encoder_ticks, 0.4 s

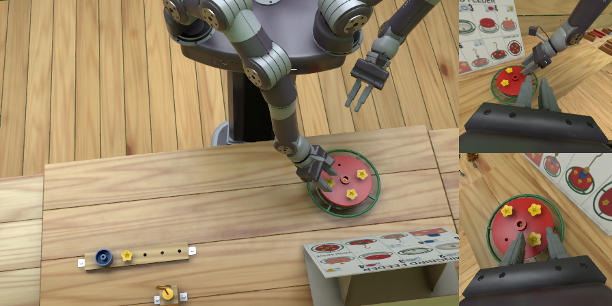R joints -50 58 56 54 147 30 10, 329 223 86, 17 62 -77, 96 -27 0, 43. L joints 117 50 43 114 50 43 -24, 154 266 227, 80 -41 -44, -46 -89 -1, 18. Torso joints 954. Base. Camera 945 13 1589, -41 -5 -91, -9 100 -2
1482,2707,2687,2661,3721,2384,2166,43,3381,2620,2540,3343,2619,2540,1774,18,954,0,0,2048

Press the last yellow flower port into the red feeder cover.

1596,2633,2785,2710,3791,2449,2087,43,3381,2620,2539,3343,2619,2540,1774,18,953,0,0,2048
